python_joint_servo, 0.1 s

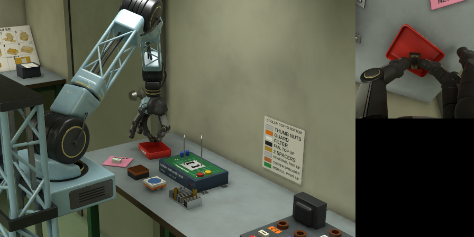R joints -14 47 27 93 -27 47 -57, 672 391 77, 0 0 -100, -33 94 0, 18, tips 0 -22 175, 30 94 177, 0 19 177, -30 96 176. Torso joints 547. Camera -611 -1433 896, 58 75 -32, 79 -61 0
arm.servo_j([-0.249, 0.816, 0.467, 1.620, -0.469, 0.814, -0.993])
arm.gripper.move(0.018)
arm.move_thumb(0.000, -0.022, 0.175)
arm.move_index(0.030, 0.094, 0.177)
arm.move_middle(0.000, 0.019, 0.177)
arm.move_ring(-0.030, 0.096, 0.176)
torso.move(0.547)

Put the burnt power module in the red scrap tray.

arm.servo_j([-0.250, 0.822, 0.465, 1.618, -0.471, 0.809, -0.993])
arm.gripper.move(0.003)
arm.move_thumb(0.000, -0.008, 0.169)
arm.move_middle(0.000, -0.004, 0.166)
